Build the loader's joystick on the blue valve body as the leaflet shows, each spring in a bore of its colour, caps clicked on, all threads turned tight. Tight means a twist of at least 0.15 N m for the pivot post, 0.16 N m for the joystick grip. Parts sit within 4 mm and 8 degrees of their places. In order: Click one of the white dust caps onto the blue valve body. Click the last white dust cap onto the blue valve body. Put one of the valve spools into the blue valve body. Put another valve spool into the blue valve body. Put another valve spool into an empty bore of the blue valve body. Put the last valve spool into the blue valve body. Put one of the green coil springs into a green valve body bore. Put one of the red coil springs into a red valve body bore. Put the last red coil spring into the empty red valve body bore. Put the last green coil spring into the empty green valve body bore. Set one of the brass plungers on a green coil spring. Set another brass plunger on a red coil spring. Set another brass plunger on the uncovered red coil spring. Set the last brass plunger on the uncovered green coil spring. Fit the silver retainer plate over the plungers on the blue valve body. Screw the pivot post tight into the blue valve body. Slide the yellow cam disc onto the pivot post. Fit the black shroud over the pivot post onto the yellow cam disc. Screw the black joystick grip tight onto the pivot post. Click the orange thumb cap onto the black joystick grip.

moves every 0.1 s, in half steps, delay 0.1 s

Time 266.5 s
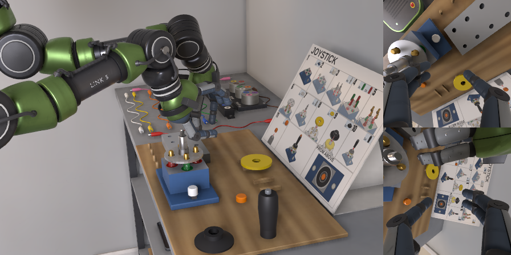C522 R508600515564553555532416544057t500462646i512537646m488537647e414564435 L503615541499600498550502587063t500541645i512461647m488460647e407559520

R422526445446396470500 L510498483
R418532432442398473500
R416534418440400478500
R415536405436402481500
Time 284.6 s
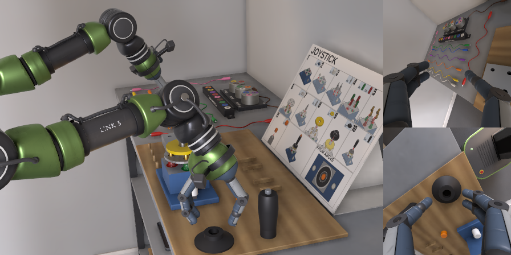C522 R504632466497600501403497525057t500462646i512537646m488537647e418573420 L473598593521554582546569443068t500543645i512458646m488458647e378574518

L414546482440400465500
L421544470440400465500
L435540460440400465500
L445536453440402465500
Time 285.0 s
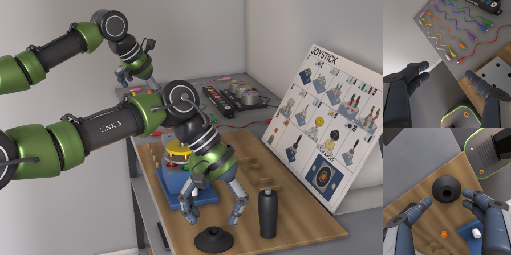C522 R504632466497600501403497525057t500462646i512537646m488537647e418573420 L458606591492578562585538464068t500543645i512458646m488458647e377573516

L460530447441404467500
L470524444443408468500
L482516449448420471500
L491508459458434476500
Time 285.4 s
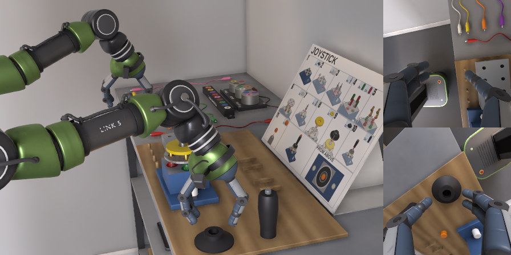C522 R504632466497600501403497525057t500462646i512537646m488537647e418573420 L450612582485596524599514508068t500543645i512458646m488458647e375573514

L498502469468452482500
L500500479478468489500
L499500488488482493500
hold
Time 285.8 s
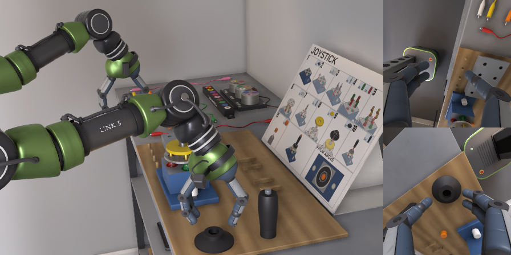C522 R504632466497600501403497525057t500462646i512537646m488537647e418573420 L449614576492600500593507537068t500543645i512458646m488458647e374573512

hold
hold
R498512499t500504500i500496500m500496500
R499524498t500505500i500495500m500495500
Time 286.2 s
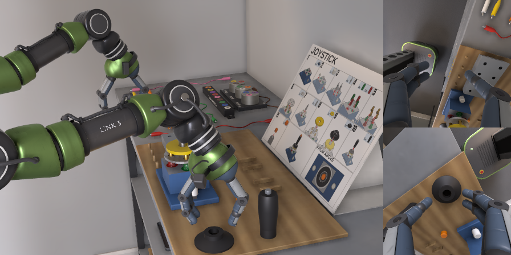C522 R504632466497600501403497525057t500462646i512537646m488537647e418573420 L449614575494600497591507540068t500543645i512458646m488458647e374573512

R499534498t500505500i500495500m500495500
R500536500t500505500i500495500m500495500
R500530500t500505500i500495500m500495500
R498522501t500505500i500495500m500495500
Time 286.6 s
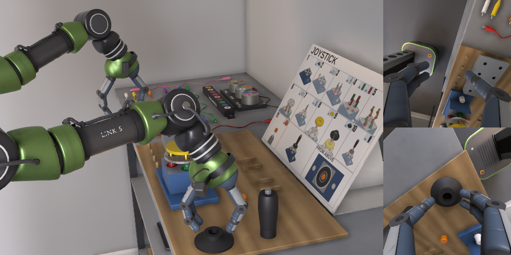C522 R504637466497600501403497525046t500468646i512531646m488531647e418573420 L449614575494600497592507540068t500543645i512458646m488458647e374573512

Rt500505500i500495500m500495500
R498504499t500506500i500495500m500495500
Rt500506500i500495500m500495500
Rt500506500i500495500m500495500
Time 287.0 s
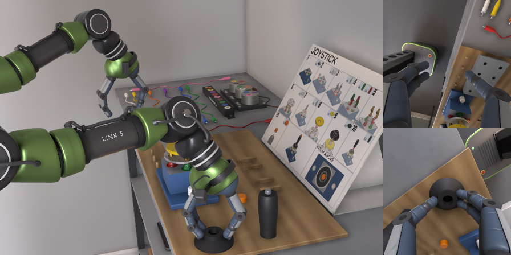C522 R504640466497600501403497525034t500474646i512525646m488525647e419573420 L449614575494600497592507540068t500543645i512458646m488458646e374573512

Rt500500499i500495500m500499500
Rt500505498i500497499m500497499
Rt500509497i500495498m500494498
Rt500513496i500492497m500492497
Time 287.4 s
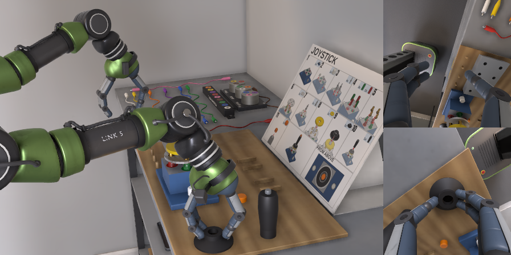C522 R504640466497600501403497525031t500476645i512524647m488524647e419573420 L449614575494600497592507540068t500543645i512458646m488458647e374573512

R499492498
R498482499m500492498
R497466503
R494450510
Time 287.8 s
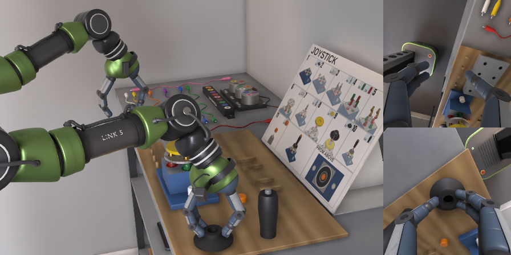C522 R504638466497600501403497525029t500477645i512524646m488524646e419573420 L449614575494600497592507540068t500543645i512458646m488458647e374573512

R492432525
R488420541
R482412561
R478410577
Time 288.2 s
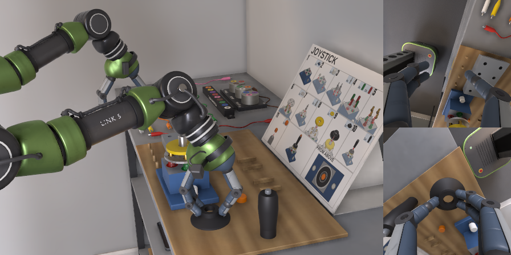C522 R503627471497600501403497525029t500477645i512524646m488524646e419573421 L449614575494600497592507540068t500543645i512458646m488458647e374573512

R475414588
R472418595
R471424597
R470430602
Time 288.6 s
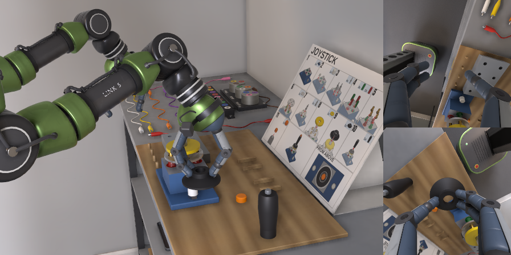C522 R499613485497600501403497525029t500477645i512524646m488524646e423572427 L449614575494600497592507540068t500543645i512458646m488458647e374573512

R469436604
R468442609
R468450609
R469460606
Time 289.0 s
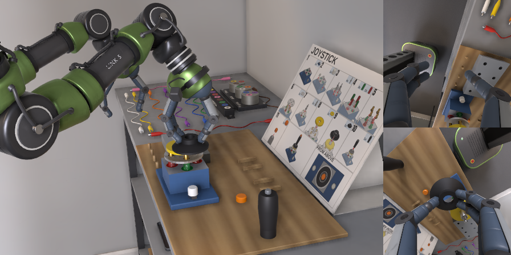C522 R494603503497600501403497525029t500477645i512524646m488524646e428569438 L449614575494600497592507540068t500543645i512458646m488458647e374573512

R472476595
R476492577
R483506550
R490512525
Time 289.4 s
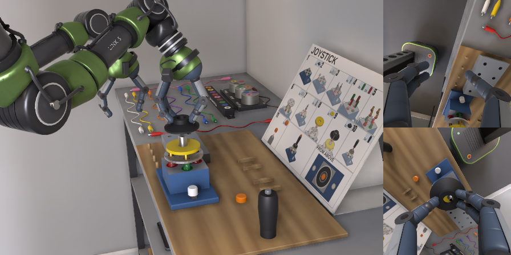C522 R490600519497600500403497525029t500477645i512524646m488524646e431564450 L449614576494600497592507540068t500543645i512458646m488458647e374573512

R496512509
hold
hold
R498500499
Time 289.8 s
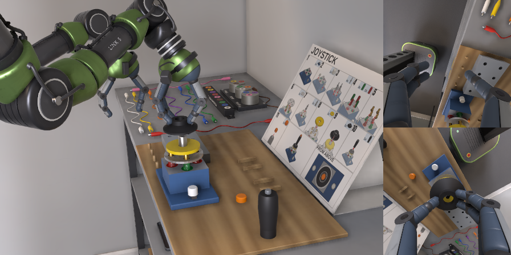C522 R489602521497600501403497525029t500477645i512524646m488524646e432563452 L449614575494600497592507540068t500543645i512458646m488458647e374573512

L499498498
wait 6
R499498496
hold
hold
R499498498
R501500502499500502500
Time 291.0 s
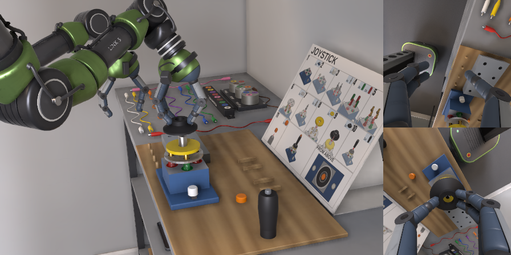C522 R489602521497600501403497525029t500477645i512524646m488524646e432563452 L449614575494600497592507540068t500543645i512458646m488458646e374573512

R504500505
R504500507499500502500
R504500505499500502500
R501500504
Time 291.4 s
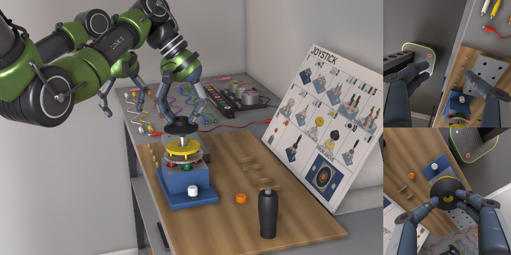C522 R490602522495600500403496525029t500477645i512524646m488524646e432562453 L449614575494600497592507540068t500543645i512458646m488458647e374573512

R501502502
R500508500
R499510498
R498512499t500510497m500491497
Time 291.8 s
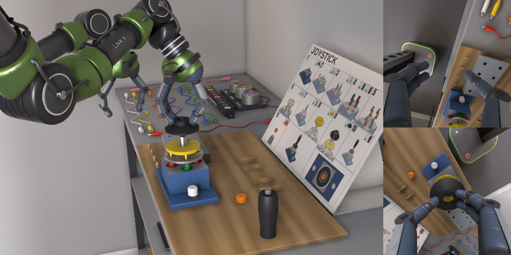C522 R490603523495600499403495525029t500477645i512524646m488524646e433562454 L449614575494600497592507540068t500543645i512458646m488458647e374573512

R497512497
R497514497
R499514496
R499514498
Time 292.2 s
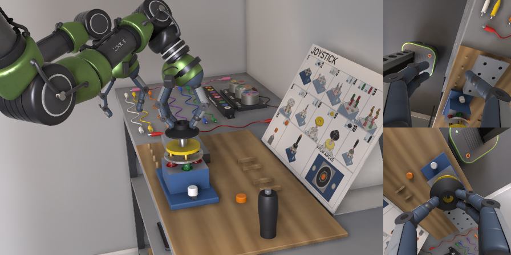C522 R490605523495600499403495525029t500477645i512524646m488524646e433562454 L449614575494600497592507540068t500543645i512458646m488458647e374573512

R499514498
R498512499
R497512497
R497512497
